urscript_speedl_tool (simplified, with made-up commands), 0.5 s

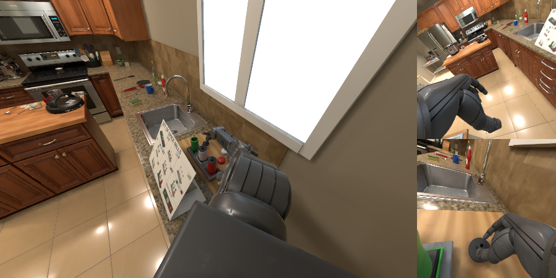R -15 660 723, -38 93 3, 7 0 100, 12, tips 12 22 104, 13 57 105, 5 36 62, -8 34 56, -18 33 50. L -485 367 -240, 18 97 18, 71 0 -71, 37, tips 12 -5 104, 13 -73 106, 5 -37 62, -9 -34 55, -18 -33 50. Base. Head -65 42. Camera 1620, 0 67 75, 100 0 0

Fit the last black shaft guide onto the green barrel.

right: speedl(in_tool([-0.004, -0.001, 0.008, 0.00, 0.00, 0.00]), a=5)
right: rq_move(217)
right: set_thumb([0.000, 0.000, 0.000])
right: set_index([0.000, 0.000, 0.000])
right: set_middle([0.000, 0.000, 0.000])
right: set_ring([0.000, 0.000, 0.000])
right: set_little([0.000, 0.000, 0.000])
left: speedl(in_tool([0.000, 0.000, 0.000, 0.00, 0.00, 0.00]), a=5)
left: rq_move(138)
left: set_thumb([0.000, 0.000, 0.000])
left: set_index([0.000, 0.000, 0.000])
left: set_middle([0.000, 0.000, 0.000])
left: set_ring([0.000, 0.000, 0.000])
left: set_little([0.000, 0.000, 0.000])
set_base([0.000, 0.000, 0.000])
set_head([0.00, 0.00])
